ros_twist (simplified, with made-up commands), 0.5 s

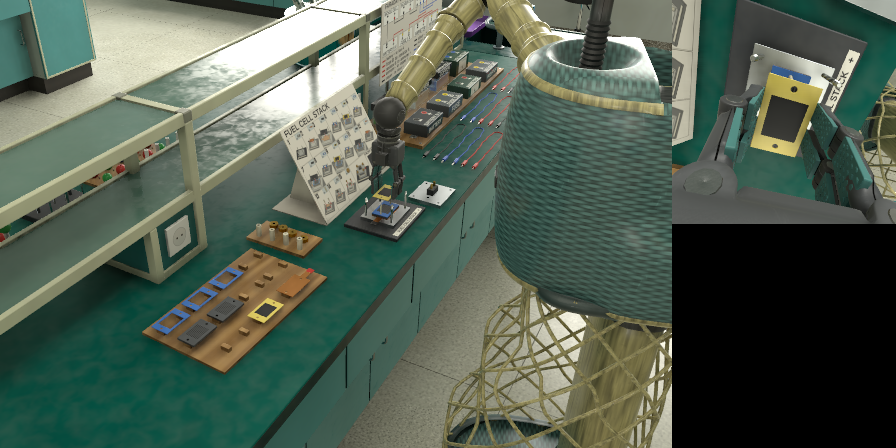R 491 -352 934, 0 0 -100, -96 29 0, 49. Base. Camera 233 1411 1934, 19 -82 -53, -97 -22 0

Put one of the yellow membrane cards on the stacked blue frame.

twist: {linear: {x: 0.000, y: 0.000, z: -0.045}, angular: {x: 0.00, y: 0.00, z: 0.00}}
gripper: {position: 0.045}
cmd_vel: {linear: {x: 0.000, y: 0.000}, angular: {z: 0.000}}
